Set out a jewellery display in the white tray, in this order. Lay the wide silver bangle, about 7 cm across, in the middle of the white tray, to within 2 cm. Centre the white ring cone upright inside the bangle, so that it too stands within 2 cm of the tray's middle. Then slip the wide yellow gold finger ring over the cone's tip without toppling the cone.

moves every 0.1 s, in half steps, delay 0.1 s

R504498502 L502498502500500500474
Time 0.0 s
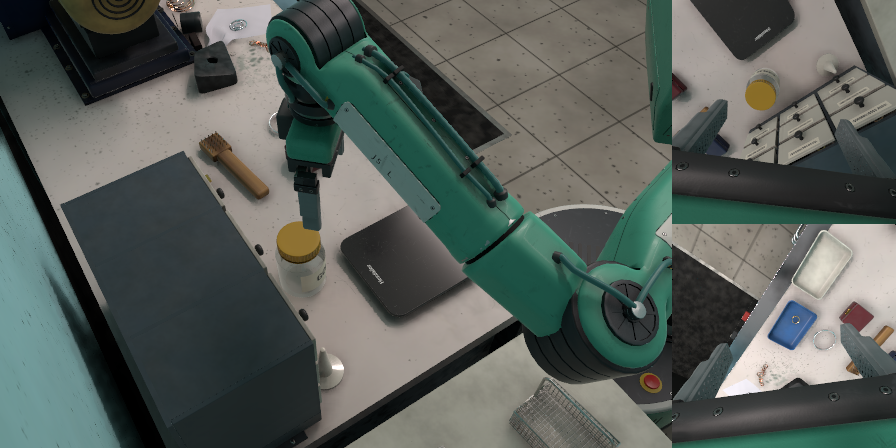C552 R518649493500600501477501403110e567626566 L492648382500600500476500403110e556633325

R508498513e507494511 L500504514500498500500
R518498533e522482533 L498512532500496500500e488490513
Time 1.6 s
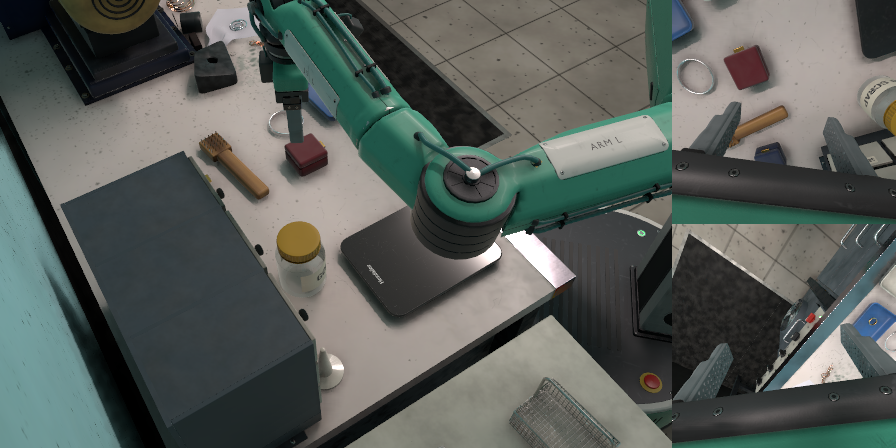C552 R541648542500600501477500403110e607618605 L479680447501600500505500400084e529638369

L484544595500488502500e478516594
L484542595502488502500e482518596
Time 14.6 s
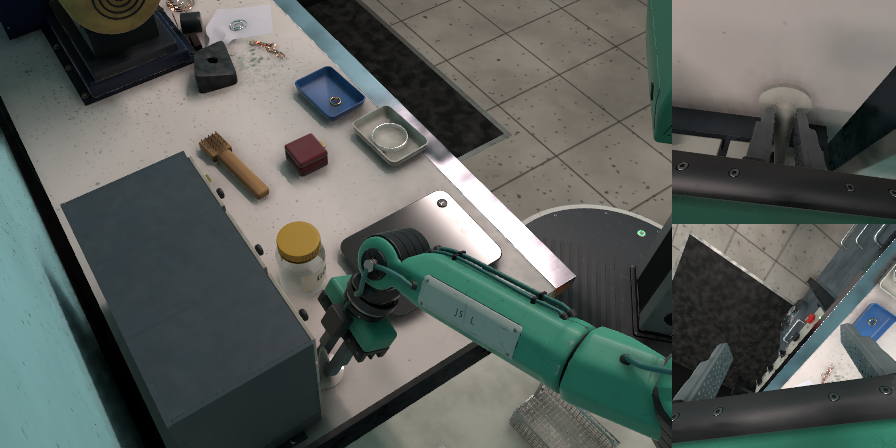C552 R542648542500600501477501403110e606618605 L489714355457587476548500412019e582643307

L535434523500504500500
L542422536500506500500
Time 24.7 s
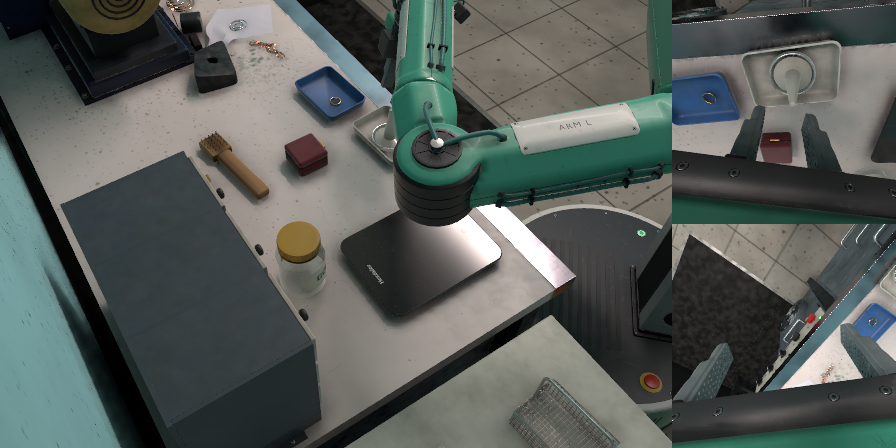C552 R542648542500600501477501403110e607617605 L516692474481598494529500404038e526646384

L421498563504500482500
L430502574506500483500
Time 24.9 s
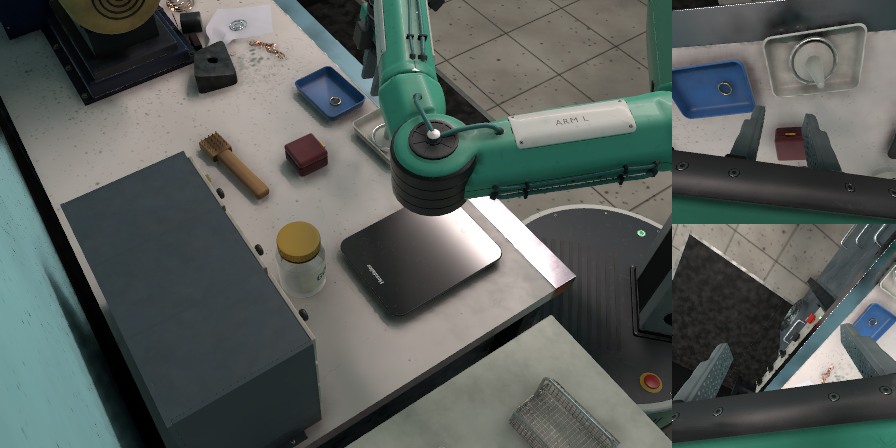C552 R542648542500600501477501403110e607617605 L507692480488599496529499404038e526646390

L437514579506500485500
L444528574506500487500
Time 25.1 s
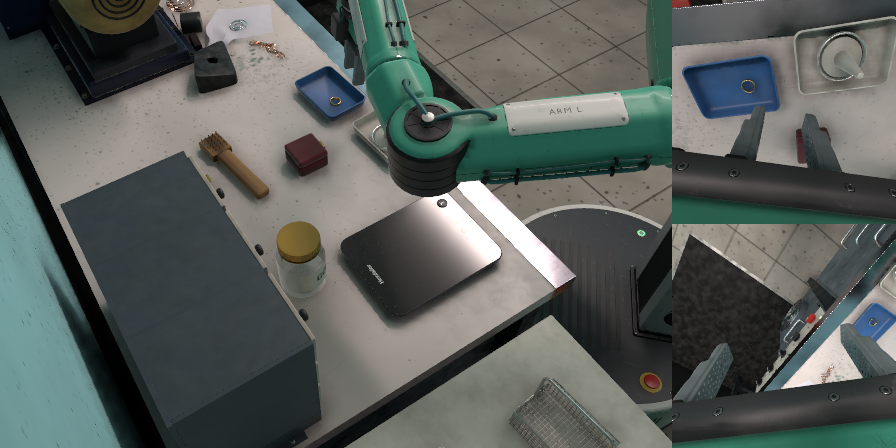C552 R542648542500600501477501403110e607617605 L500693488494600498529499404038e525647399

L461554551503500490500e506520567
L478574527503500494500
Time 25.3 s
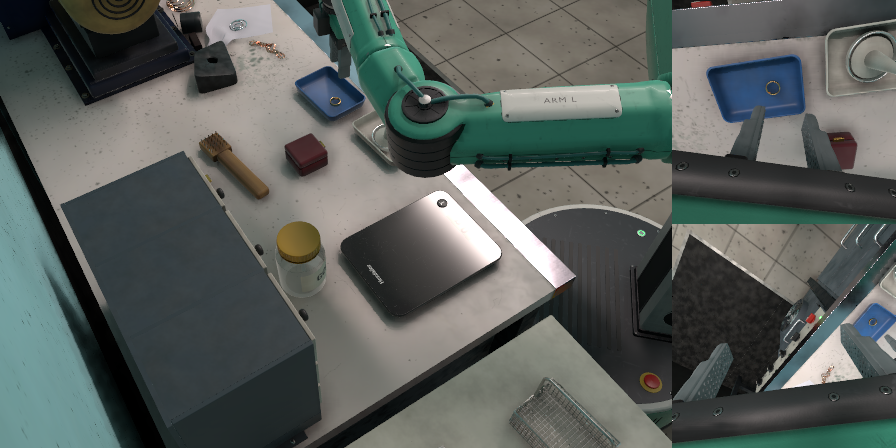C552 R542648542500600501477500403110e607617605 L496698495499600499529499404038e526649407

L493572509
L500554500
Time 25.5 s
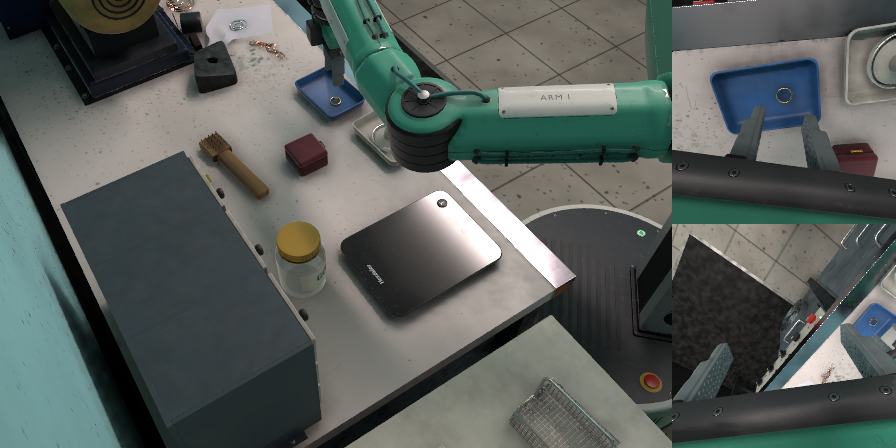C552 R542648542500600501477500403110e606618605 L495706496500600499529499404038e527653409

L502528496
hold
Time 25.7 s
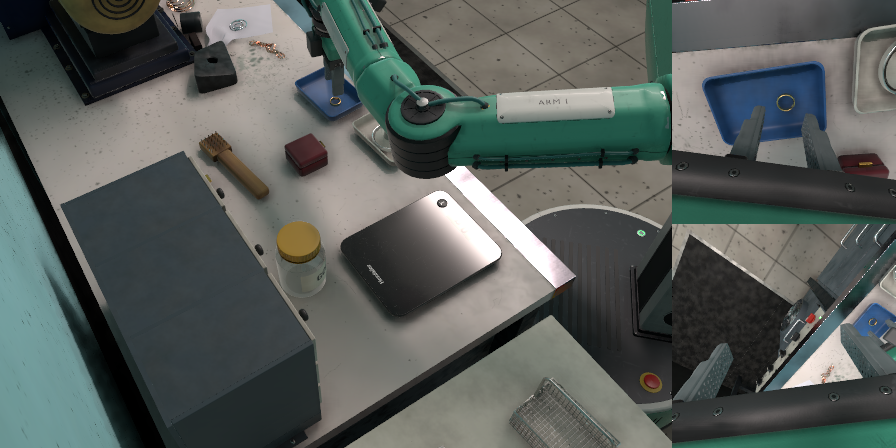C552 R542648542500600501477501403110e607617605 L495710496500600499529500404038e527655408

L500500498
hold
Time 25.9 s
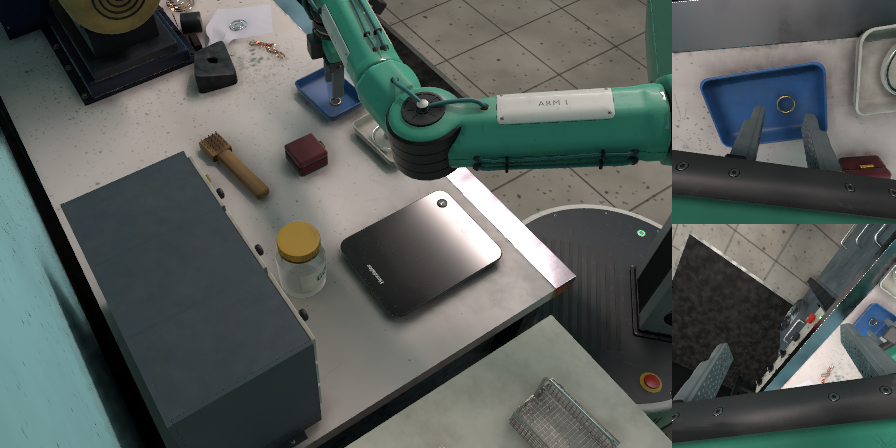C552 R542648542500600501477500403110e607618605 L495710496500600500529500404038e527655408

L502502498500500500497
L502516496
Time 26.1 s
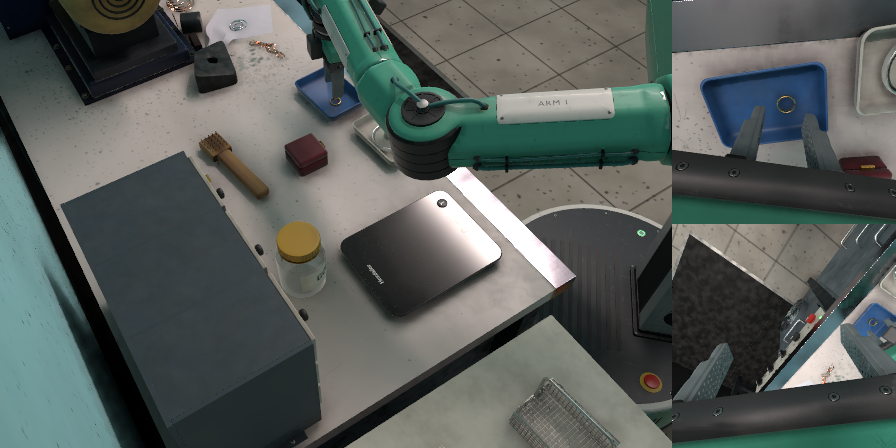C552 R542648542500600501477500403110e607618605 L495710496500600500529500404035e527655409

L505530495
L503536494
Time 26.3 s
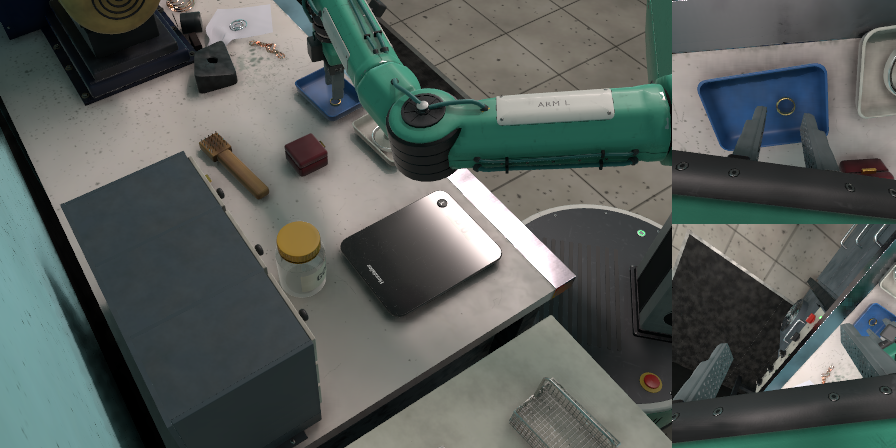C552 R542648542500600501477500403110e607618605 L495713496500600499529499404035e527657408

L502530496
L502522496
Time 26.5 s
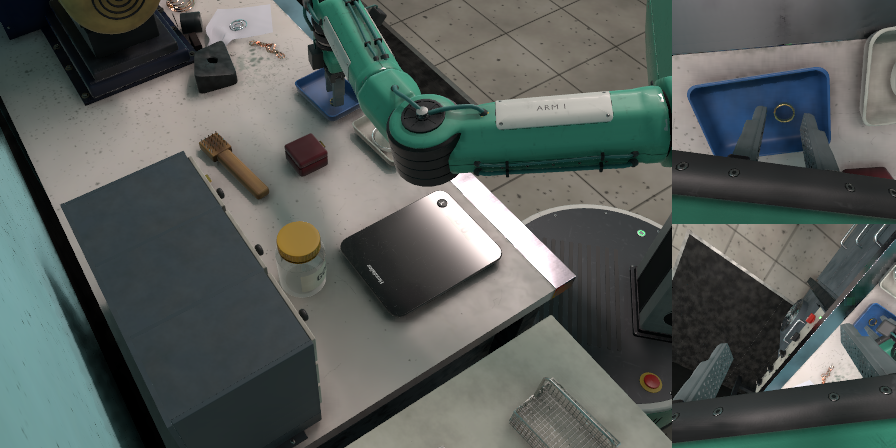C552 R542648542500600501477500403110e607618605 L495717496500600499529500404035e528659408

L502514498
hold
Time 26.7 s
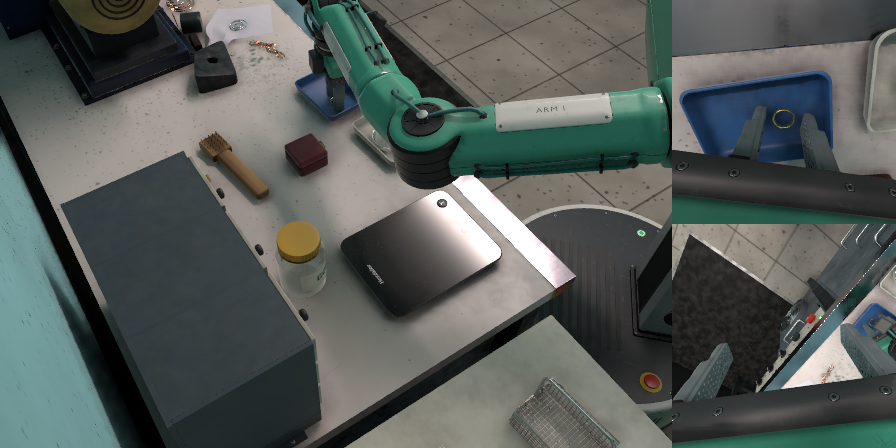C552 R542648542500600501477500403110e607618605 L495719496500600499529500404035e528660408

hold
hold
L502498498502500500465
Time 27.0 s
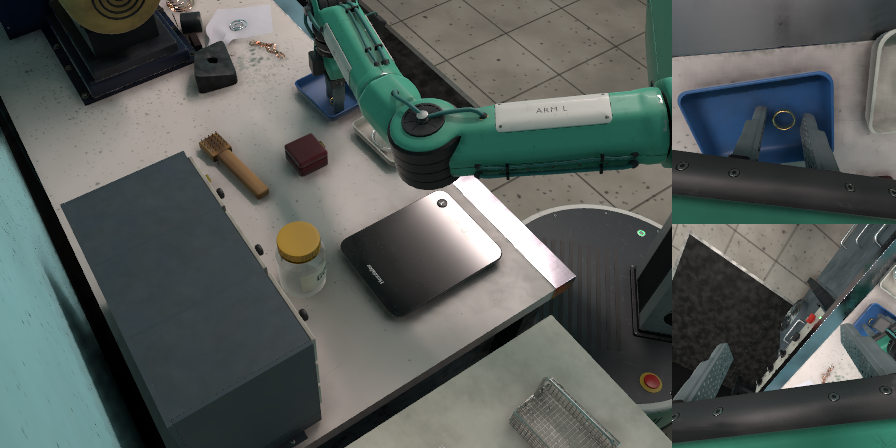C552 R542648542500600501477500403110e607618605 L495719496500600499529500404035e528660408

hold
hold
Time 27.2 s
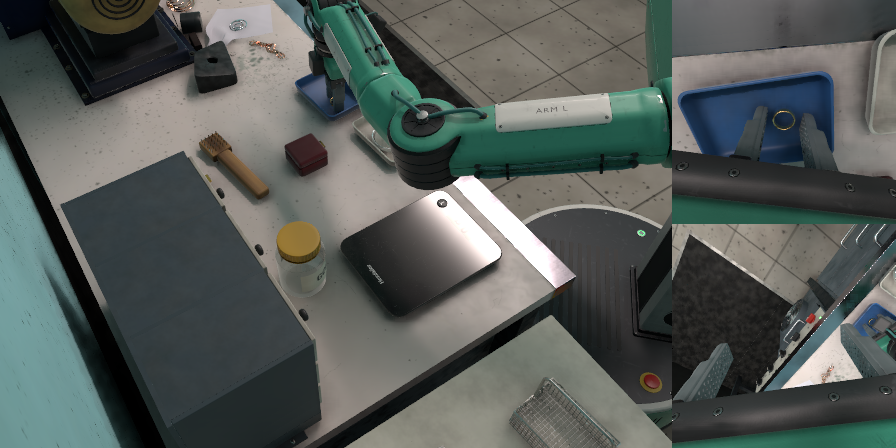C552 R542648542500600501477500403110e607618605 L495719496500600500529500404022e528660408

hold
L500486498
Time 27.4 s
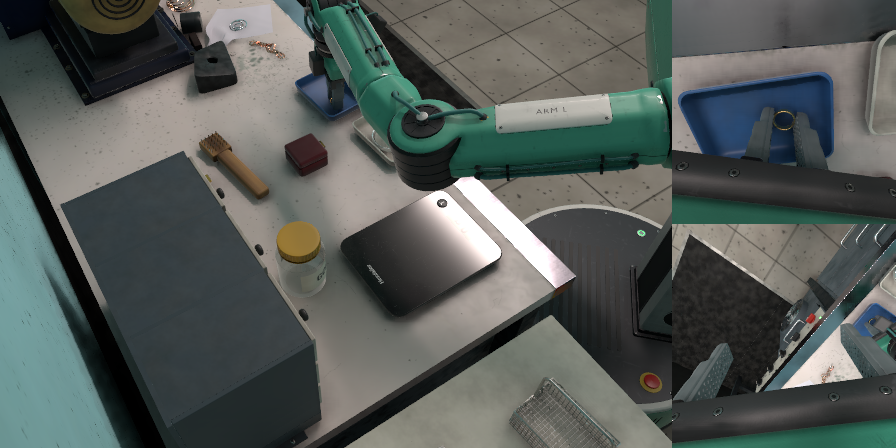C552 R542648542500600501477500403110e607618605 L495719496500600500529500404021e528660408

L500464498
L502436496e492464499
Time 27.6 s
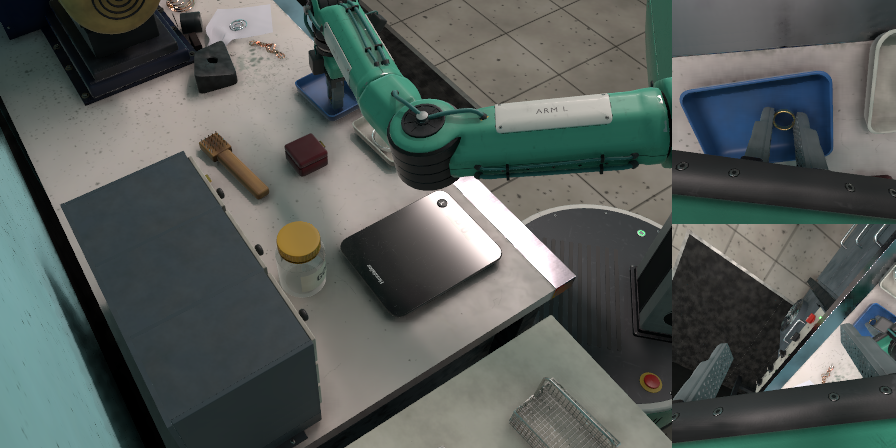C552 R542648542500600501477500403110e607618605 L495716496500600500529500404021e528659408

L505414493
L519406480
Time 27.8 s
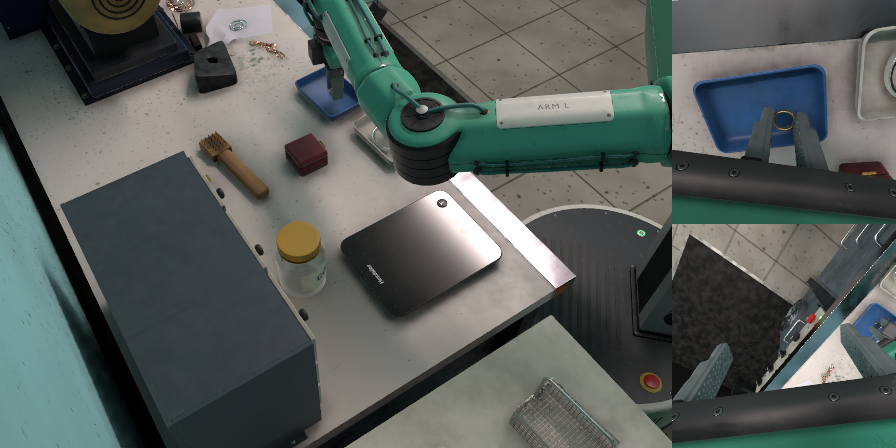C552 R542648542500600501477500403110e607618605 L495708495499600500529501404021e527654407

L537416460
L558440441
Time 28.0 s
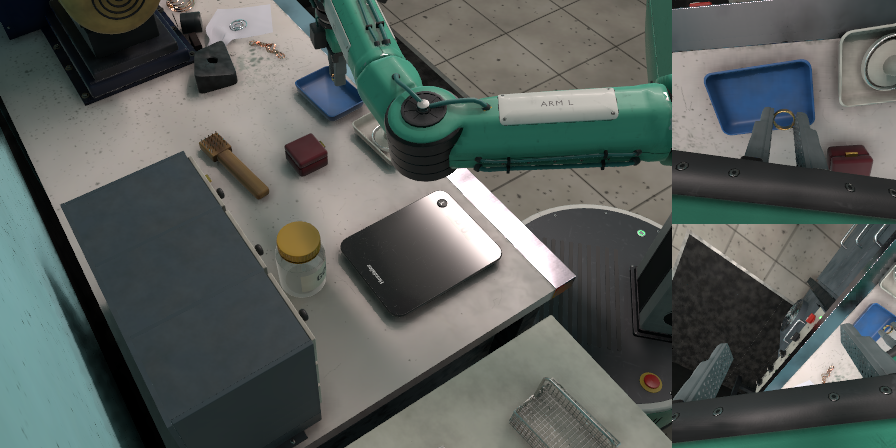C552 R542648542500600500477500403110e607618605 L499699492499600500529501404021e526650402

L570468426e500496417
L577490421e505504416
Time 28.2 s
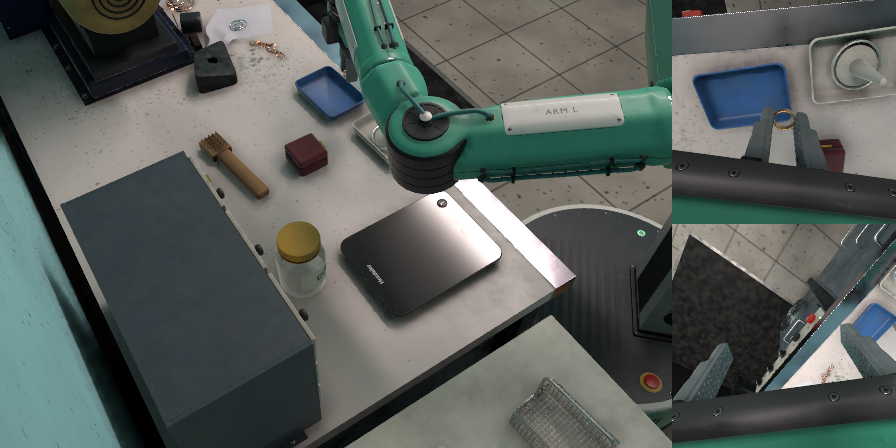C552 R542648542500600500477500403110e607618605 L505695485499600501529501404021e526649393

L574502423e508508418
L565508434
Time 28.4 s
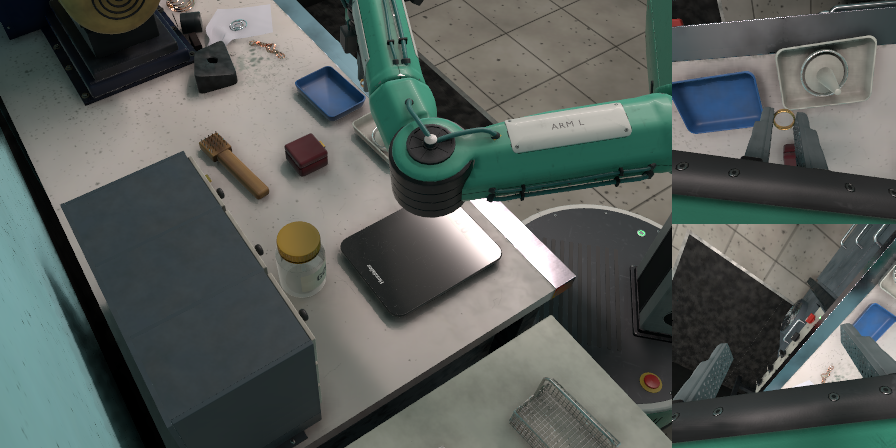C552 R542648542500600501477500403110e607618605 L513695477499600501529501404021e527650384

L549514450
L530516470
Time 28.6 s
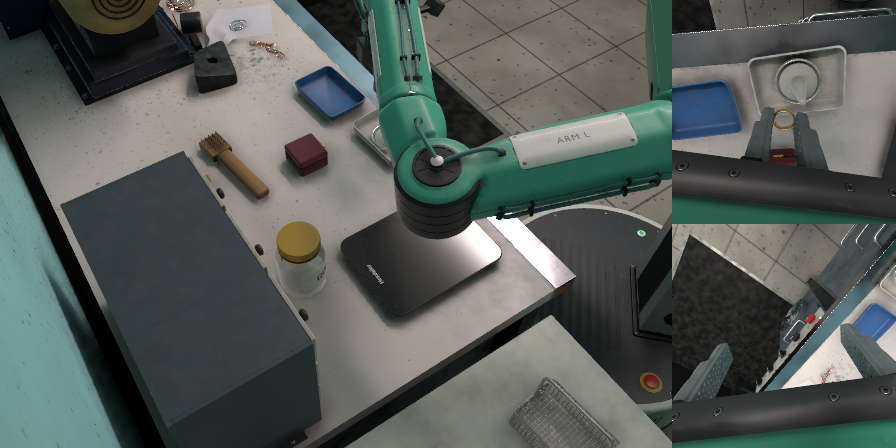C552 R542648542500600501477500403110e607618605 L518696471499600501529501404021e528651379

L514510486
hold
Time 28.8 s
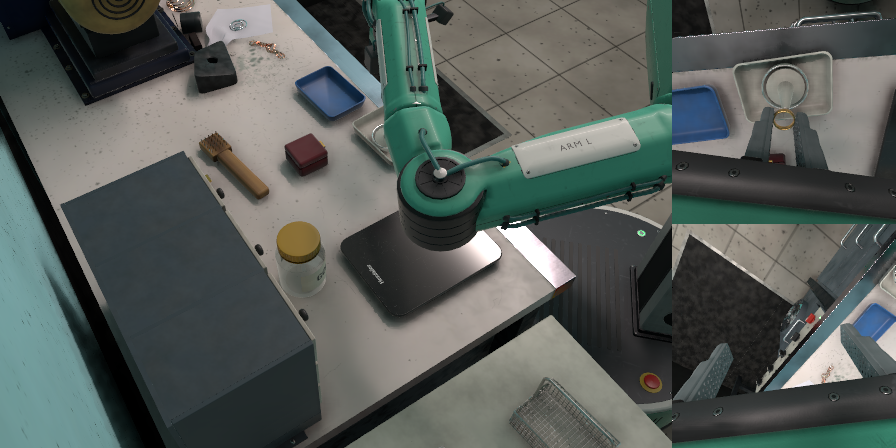C552 R542648542500600501477500403110e606618605 L520697470500600500529500404021e528652377

hold
hold
L502506498
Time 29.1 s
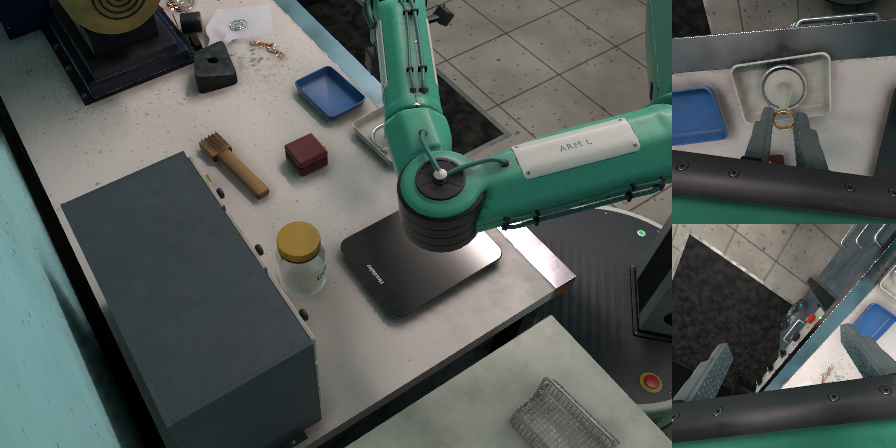C552 R542648542500600501477500403110e606618605 L520697470500600500529500404021e528652377

L502516498
L502530498
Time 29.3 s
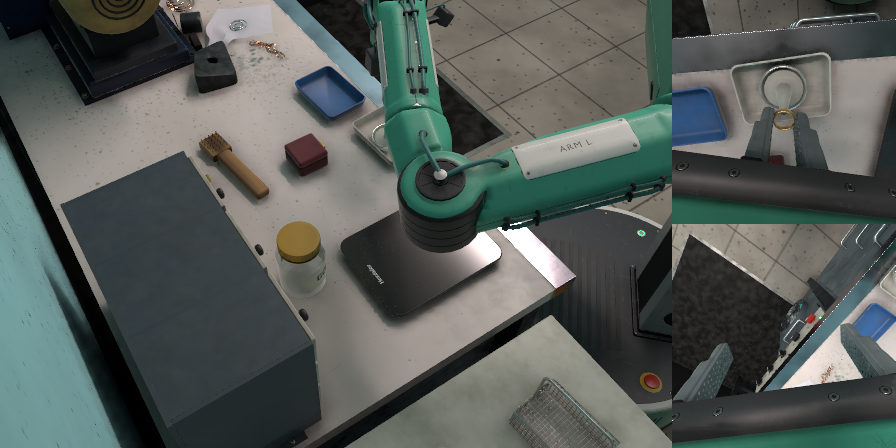C552 R542648542500600501477500403110e606618605 L520699470500600500529500404021e528653377

L502538500
L502544500
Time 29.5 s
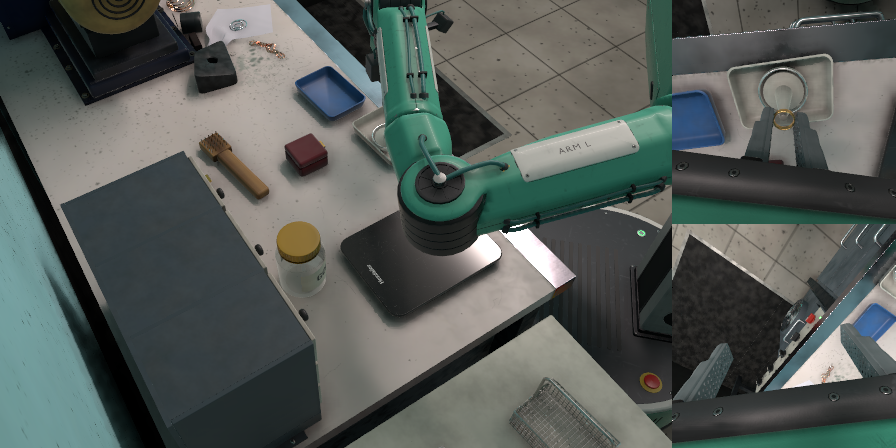C552 R542648542500600501477500403110e606618605 L520703470500600500529500404021e529655377

L502542498
L502532498
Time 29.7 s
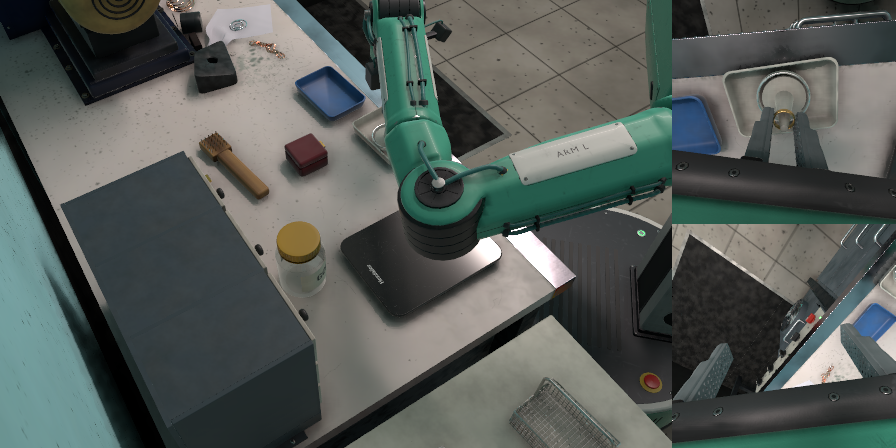C552 R542648542500600501477500403110e606618605 L520708470500600500529500404021e529658377

L502520498
L502508498
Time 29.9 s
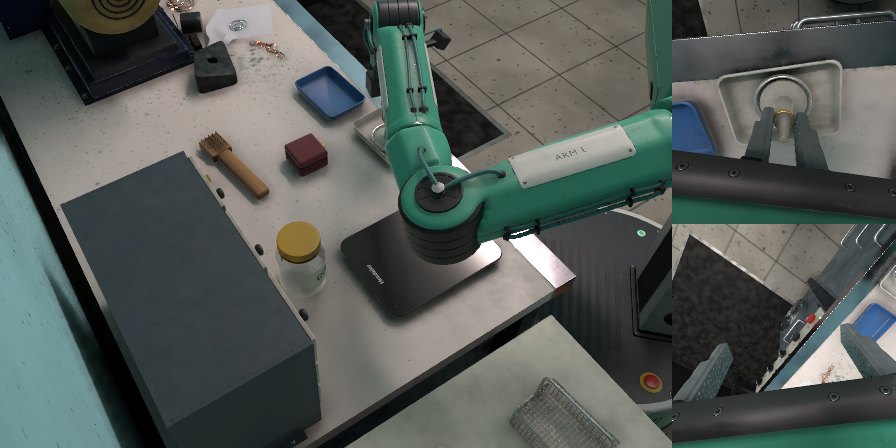C552 R542648542500600501477500403110e606618605 L520710470500600500529500404021e529659377

L502502498
hold
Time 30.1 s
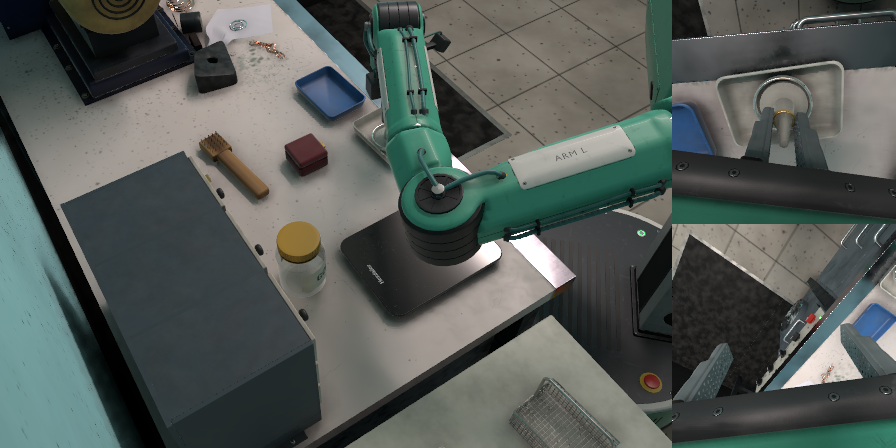C552 R542648542500600501477500403110e607618605 L520711470500600500529500404021e529659377

hold
L500498498500500500519
hold
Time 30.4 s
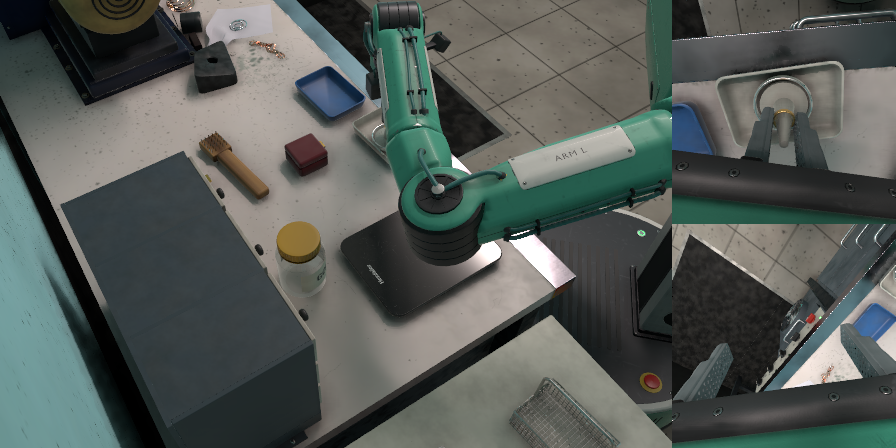C552 R542648542500600501477500403110e606618605 L520711470500600500529500404033e529659377

hold
hold
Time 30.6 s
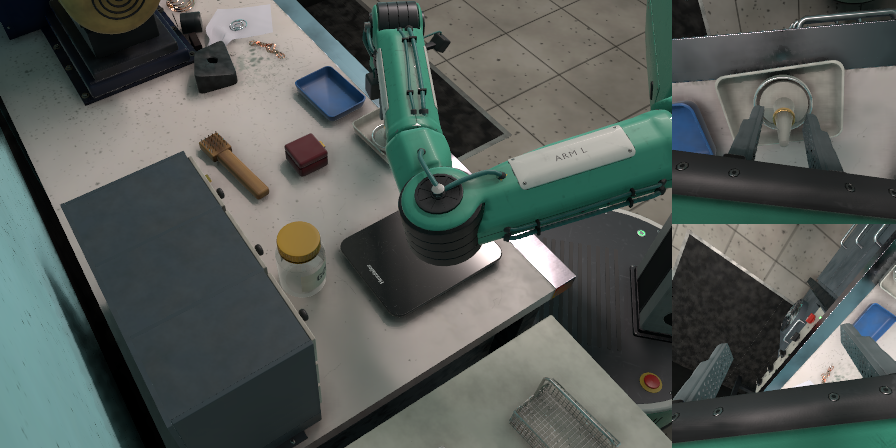C552 R542648542500600501477500403110e606618605 L520711470500600500529500404040e529659377

L502488498
L502468498
L502444500e494470503
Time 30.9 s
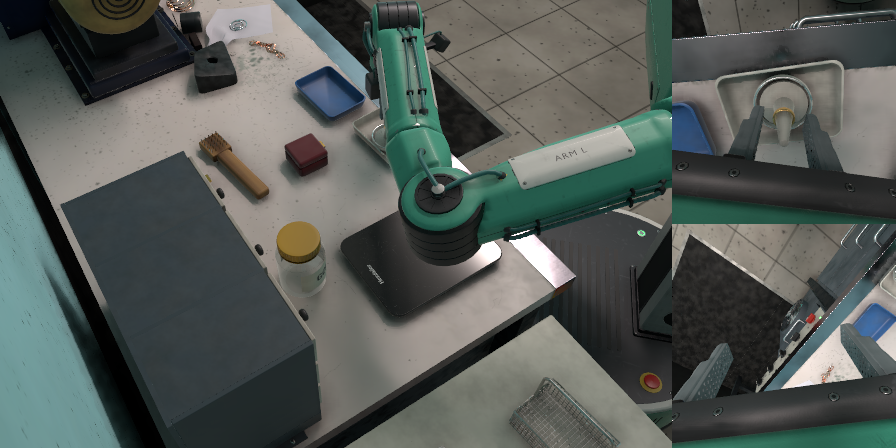C552 R542648542500600501477500403110e606618605 L520709470500600500529500404040e529658377

L500422500e491458505
L500412500e491452505
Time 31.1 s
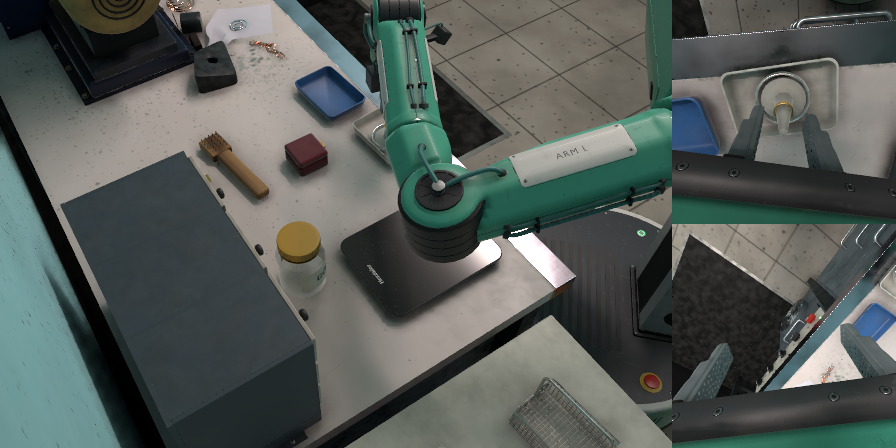C552 R542648542500600501477501403110e606618605 L520703470500600500529500404040e528653377

L502410498
L502420498
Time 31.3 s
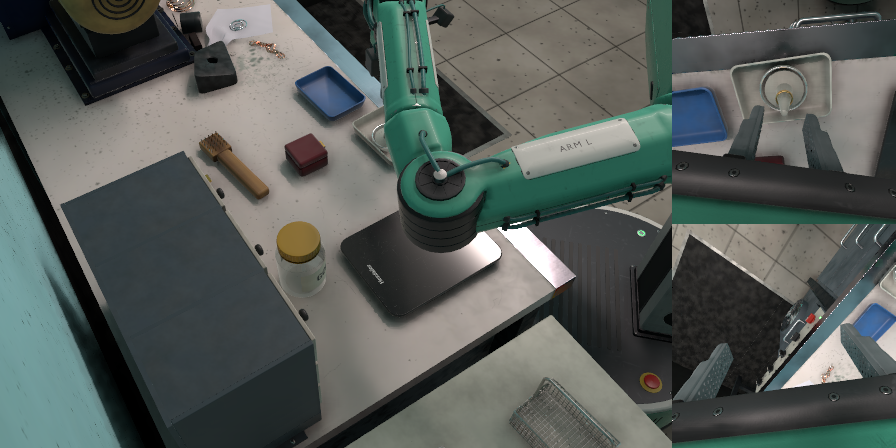C552 R542648542500600501477501403110e606618605 L520694470500600500529500404040e528649377

L502436498
L500460500
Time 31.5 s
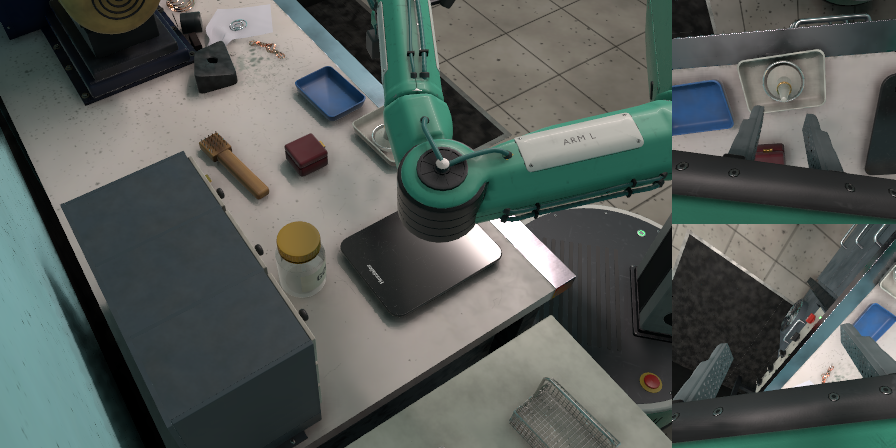C552 R542648542500600501477500403110e606618605 L520686470500600500529500404040e527645378

L500480500
hold
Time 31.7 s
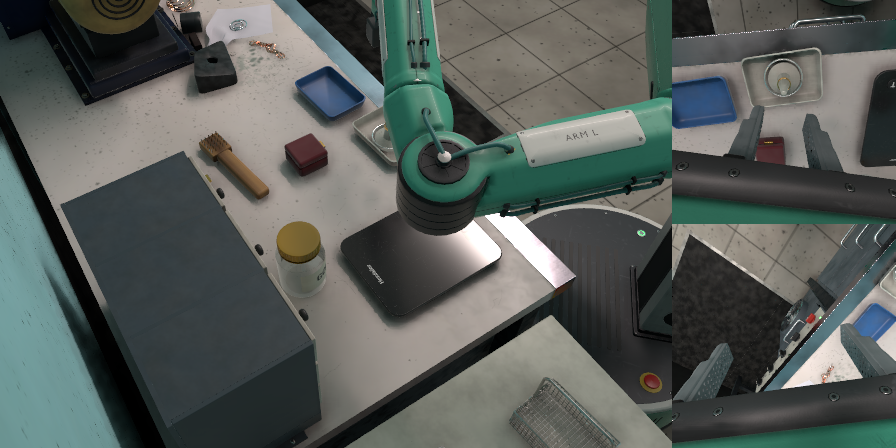C552 R542648542500600501477500403110e606618605 L520682470500600500529500404040e527644378

hold
hold
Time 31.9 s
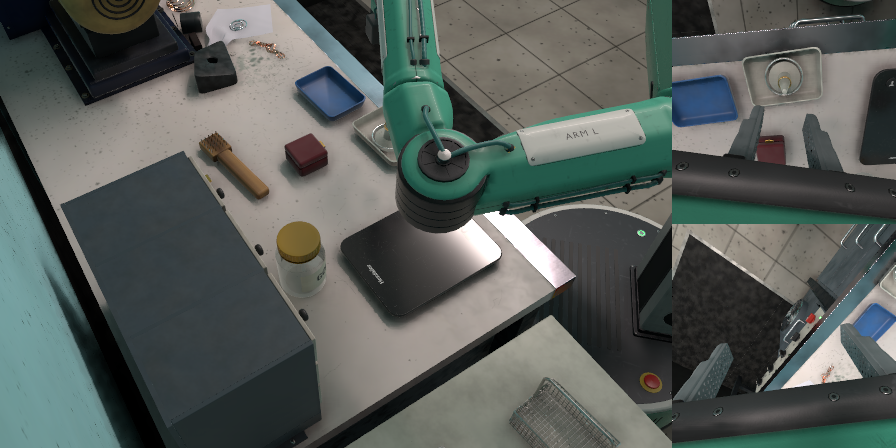C552 R542648542500600501477500403110e606618605 L520682470500600500529500404040e527644378

hold
hold
